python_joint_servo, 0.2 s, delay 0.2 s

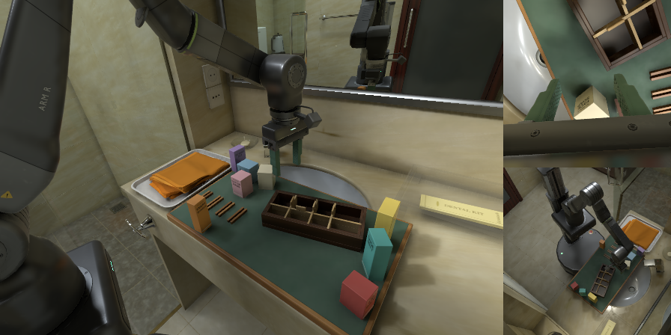R joints -2 45 75 0 60 90, 620 -43 130, 0 0 -100, -100 -4 0, 63. Torso joints 457. Camera 252 -449 463, 46 72 -52, 80 -59 -10
arm.servo_j([-0.042, 0.786, 1.307, -0.004, 1.046, 1.572])
arm.gripper.move(0.063)
torso.move(0.457)

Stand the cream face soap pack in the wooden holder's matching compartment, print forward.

arm.servo_j([-0.175, 0.775, 1.317, 0.002, 1.049, 1.119])
